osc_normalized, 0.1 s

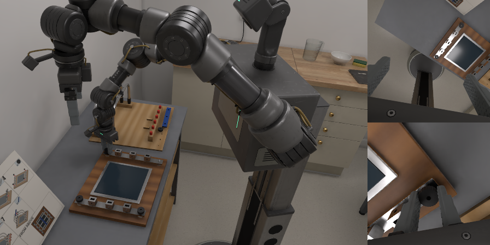R 544 -370 50, 0 0 -100, 67 -75 0, 26. L 594 98 594, 0 0 -100, 0 -100 0, 110. Base. Camera 502 821 1054, -21 -79 -58, -98 21 7

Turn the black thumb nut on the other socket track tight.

[0.000, 0.000, 0.000, 0.000, -0.001, -0.306, 0.99, 0.000, 0.000, 0.000, 0.000, 0.000, 0.000, -1.00, 0.000, 0.000, 0.000]
